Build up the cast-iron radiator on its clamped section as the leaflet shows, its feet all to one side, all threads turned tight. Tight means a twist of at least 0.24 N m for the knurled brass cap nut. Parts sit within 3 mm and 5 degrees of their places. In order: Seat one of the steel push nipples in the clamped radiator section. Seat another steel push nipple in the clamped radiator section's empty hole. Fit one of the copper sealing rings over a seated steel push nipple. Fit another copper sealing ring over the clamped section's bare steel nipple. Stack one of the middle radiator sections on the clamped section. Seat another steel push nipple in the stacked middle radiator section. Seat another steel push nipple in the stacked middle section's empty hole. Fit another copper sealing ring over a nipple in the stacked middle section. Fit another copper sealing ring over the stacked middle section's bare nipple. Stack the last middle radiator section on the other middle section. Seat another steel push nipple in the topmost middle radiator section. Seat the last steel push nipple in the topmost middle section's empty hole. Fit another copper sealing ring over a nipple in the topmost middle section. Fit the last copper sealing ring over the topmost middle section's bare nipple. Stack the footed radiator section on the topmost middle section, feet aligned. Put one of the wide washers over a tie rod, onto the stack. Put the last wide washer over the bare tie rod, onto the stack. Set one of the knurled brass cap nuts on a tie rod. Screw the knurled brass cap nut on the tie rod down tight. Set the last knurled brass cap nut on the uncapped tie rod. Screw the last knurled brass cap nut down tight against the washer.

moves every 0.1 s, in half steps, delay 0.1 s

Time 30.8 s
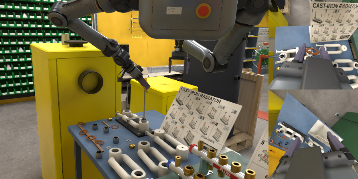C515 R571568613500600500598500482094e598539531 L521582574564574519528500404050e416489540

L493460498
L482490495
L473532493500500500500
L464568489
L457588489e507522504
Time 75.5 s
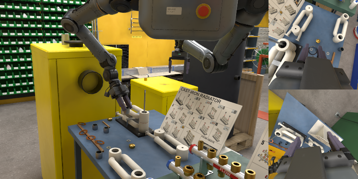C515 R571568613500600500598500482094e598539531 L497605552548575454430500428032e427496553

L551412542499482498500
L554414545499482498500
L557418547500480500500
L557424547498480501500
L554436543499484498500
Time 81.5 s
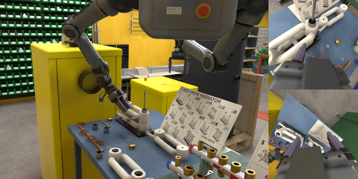C515 R571568613500600500598500482094e598539531 L492619577564574481471501404049e427503550

L402528513500480500500
L400528515500478500500
L399530511500478500500
L403530508500480500500
L411528510500482500500
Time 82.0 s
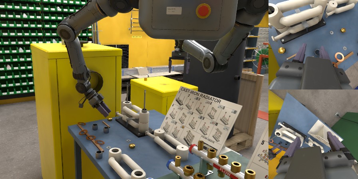C515 R571568613500600500598500482094e598539531 L464628580567574495492500400049e425506544

L436534509500486500500
L464536506501492502500
L488524503501496502500
L496508501
hold
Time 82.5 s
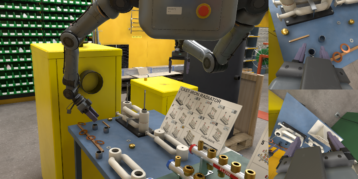C515 R571568613500600500598500482094e598539531 L449636582567574502502500400049e429515542

hold
hold
L500516500500492500500
L498534501499486498500
L499540498499488498500
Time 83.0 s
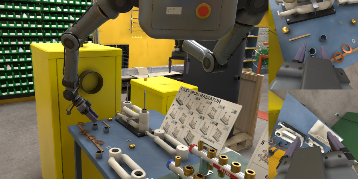C515 R571568613500600500598500482094e598539531 L449638582567574504506500400049e429516541

L500536500500492500500
L499528502
L500524500
L500514500
hold
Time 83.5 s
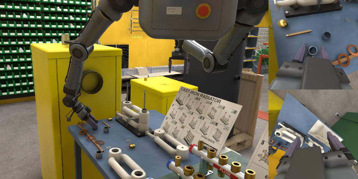C515 R571568613500600500598500482094e598539531 L449646582567574507511500401049e439528540

hold
L500500500500500500460
L502500499500500500460
L500500500500500500460
hold
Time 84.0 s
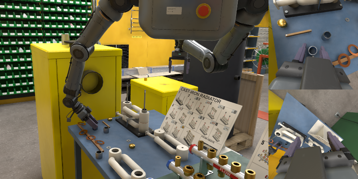C515 R571568613500600500598500482094e598539531 L449647582567574507511500401049e440529540

hold
L502500499500500500460
hold
L500500500
hold
hold
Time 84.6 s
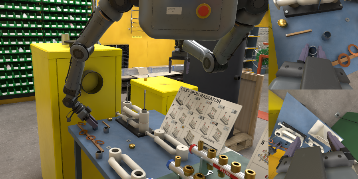C515 R571568613500600500598500482094e598539531 L449646582567574507511500401032e440529540

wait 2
L505472505500498500500
L511444509500496500500
L521424523501492502500
L542418532500490500500
L554418537499488498500
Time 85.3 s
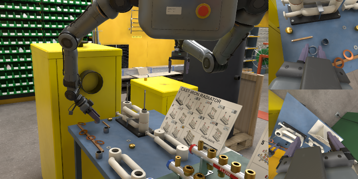C515 R571568613500600500598500483094e598539531 L453634585566575511516500401032e427515538

L552420539501486498500e463438496
L551420540501486498500e472444495
L552420539499486498500
L552422539500486500500
L552422539500486500500
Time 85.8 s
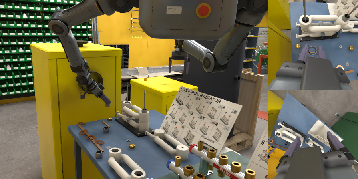C515 R571568613500600500598500482094e598538531 L468612596564574520529500404032e417498536

L553420541499488498500
L553422541499488498500
L551422540500486500500
L550422538500486500500
L551422540500486500500
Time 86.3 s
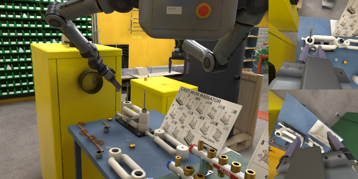C515 R571568613500600500598500482094e598538531 L482590607561574528542500409032e414490535

L552424539499488498500
L547436535499488498500
L539456529500490500500
L526494520500494500500
L513522511502496499500
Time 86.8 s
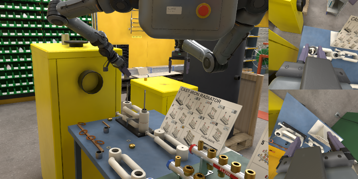C515 R571568613500600500598500482094e598538531 L494574617558574534551500414032e415488537

L505522503
L500508500
hold
hold
L498530499498500501500
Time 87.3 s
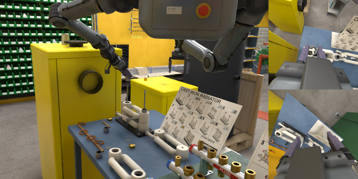C515 R571568613500600500598500482094e598538531 L495578618557574536553500415032e416490539

L496562499
L498582499e519534517
L498590499e524540520
L499590502e528546519
L500590500
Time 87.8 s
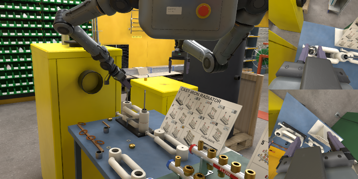C515 R571568613500600500598500482094e598539531 L495597617557574535552499415032e420498542

L499574498
L499554498
L498528501
hold
hold
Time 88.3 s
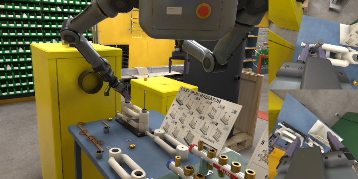C515 R571568613500600500598500482094e598539531 L495612617557574535552500415032e426508545

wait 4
L502502499
L502504501
L502508501
L500508500
L500508500
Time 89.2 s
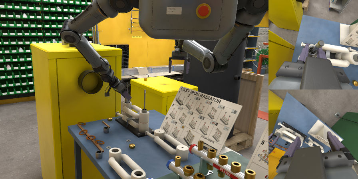C515 R571568613500600500598500482094e598539531 L495613618557574535552500415032e427508545

L500510500
L500510500
L500508500
L500508500
L500510500
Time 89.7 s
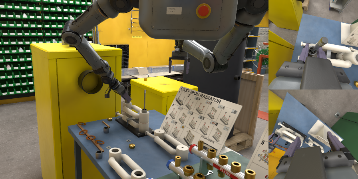C515 R571568613500600500598500482094e598539531 L495615617557574535552500415032e428510546

L500508500
hold
hold
hold
L500500500502500499513
hold
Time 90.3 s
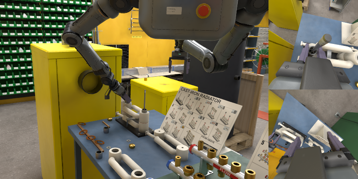C515 R571568613500600500598500482094e598539531 L495617618557574535552500415032e429511546

hold
hold
hold
hold
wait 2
L485484490499500502521
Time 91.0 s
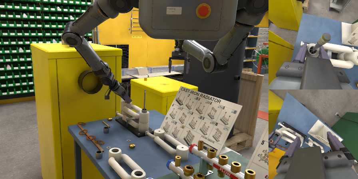C515 R571568613500600500598500482094e598539531 L495617618557574536552500415045e429511546

L466472476499498502500
L445490459499494504500
L432520442498492507500
L424532436498490507500
L417534440498490507500
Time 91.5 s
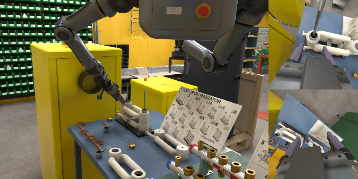C515 R571568613500600500598500482094e598539531 L482617607552577537556501417066e422505539

L409538448496490507500
L405540458496490509500
L399540474496488509500e495496489
L395538488496488509500
L396536508496490507500
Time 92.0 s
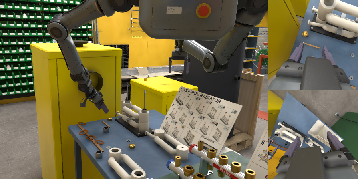C515 R571568613500600500598500482094e598538531 L455627596542582539565504424066e417503532

L399536516496490507500
L398534522496490509500
L404536520496490507500
L432538517497492505500
L461538511499496504500
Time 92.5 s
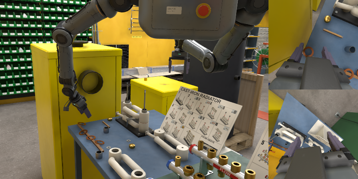C515 R571568613500600500598500482094e598538531 L428637600533586540571505430066e422511534

L485526504
hold
hold
hold
hold
hold
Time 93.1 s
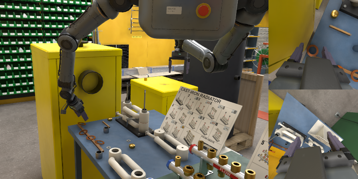C515 R571568613500600500598500482094e598538531 L425642601531586540572506431066e427517535

hold
L500518500500498500500
L502538499
L506538498
L502524499
L498514499
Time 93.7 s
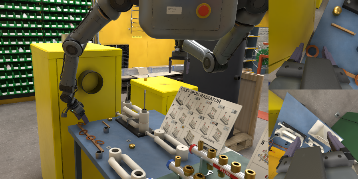C515 R571568613500600500598500482094e598538531 L425647601531586540572506431066e433524537

L499510498
hold
hold
L498500501498500501482
L498500501
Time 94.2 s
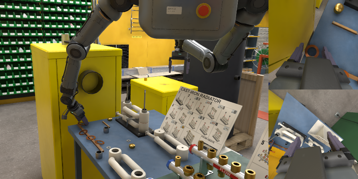C515 R571568613500600500598500482094e598538531 L425650601531586540572506431066e436527537

hold
hold
hold
hold
L500500500500500500495
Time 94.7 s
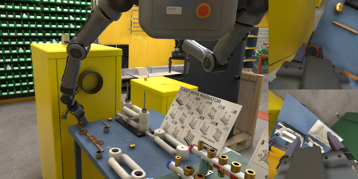C515 R571568613500600500598500482094e598538531 L425650601531587539572506431051e436527537

hold
hold
L508472498501500498500
L518444497
L535430492501500498500e425412484
L565430488503500495500
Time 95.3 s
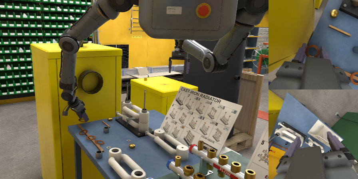C515 R571568613500600500598500482094e598538531 L427642601531586540572506431050e428519535

L578432482502500493500
L578430482502502493500
L577430485504502493500
L578432489504500493500
L578432497502500493500
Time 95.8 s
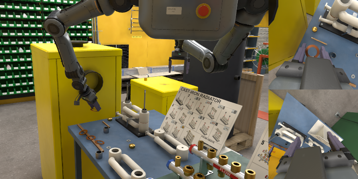C515 R571568613500600500598500482094e598539531 L448622596535583543573504432050e415499530

L576430504503500495500
L574428513505502495500
L572428519504502493500
L570430528502500493500
L568430535503500495500
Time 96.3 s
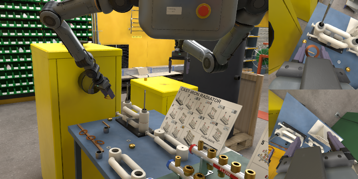C515 R571568613500600500598500482094e598539531 L469603599540580545573503432050e411490528

L566430542503500495500
L561432547503500495500
L561432549503500495500
L559434548502500493500
L552448544503500495500
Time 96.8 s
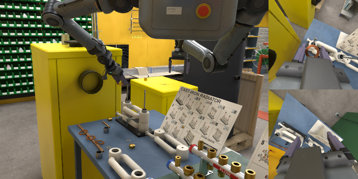C515 R571568613500600500598500482094e598539531 L487583612543576548573501432048e412489531

L543468536503500497500e514508529
L526492520e510506520
L506504507
hold
hold
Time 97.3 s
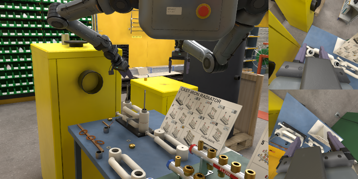C515 R571568613500600500598500482094e598539531 L494578618545575549573501432046e415491536

hold
L500500500
hold
hold
hold
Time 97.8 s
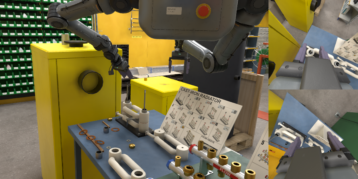C515 R571568613500600500598500482094e598539531 L494578618545575549573501432046e415491536

L493490490500502500520
L485488477
L481520470500504500500
L484558465500508500500
L484582459500510500500
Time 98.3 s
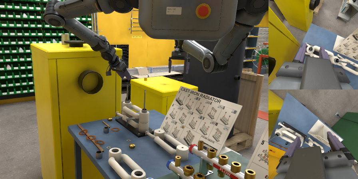C515 R571568613500600500598500482094e598539531 L491581613546575548571501430054e413489534

L479590456500510500500
L479594454500512500500
L481592455500512500500
L481592455500510500500
L481594453500510500500
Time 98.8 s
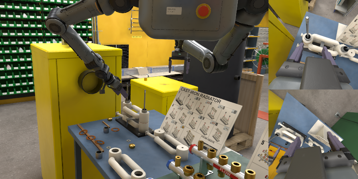C515 R571568613500600500598500482094e598539531 L486606600551575542563500422066e415497532

L481594453500510500500
L481594453500510500500e524548504
L479592456500510500500
L481588460502510499500
L487576468500508500500
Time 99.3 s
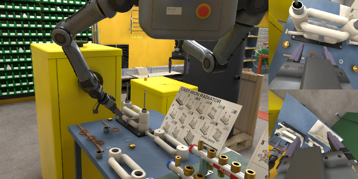C515 R571568613500600500598500482094e598539531 L481632588556574537555500416066e421510533

L493558481
L496532495
L498510499500500500500
L498500501
hold
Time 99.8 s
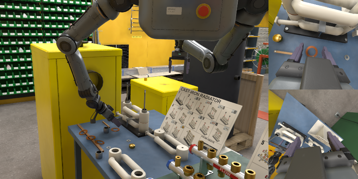C515 R571568613500600500598500482094e598539531 L479642584557574535552500415066e427520532

hold
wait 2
L502518499
L502536499
L504536499
L502524499
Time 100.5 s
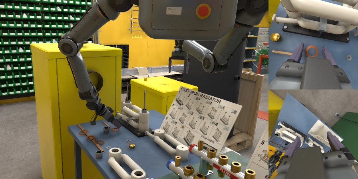C515 R571568613500600500598500482094e598539531 L479646584557574535552500415066e429523532

L498514501
L498508501
L500504500
hold
L501502502500500500482
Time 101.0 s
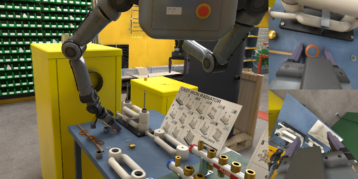C515 R571568613500600500598500482094e598539531 L479650584557574535552500415066e432526532

hold
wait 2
L502502499
L503502497501500502496
hold
L502502499500500500500
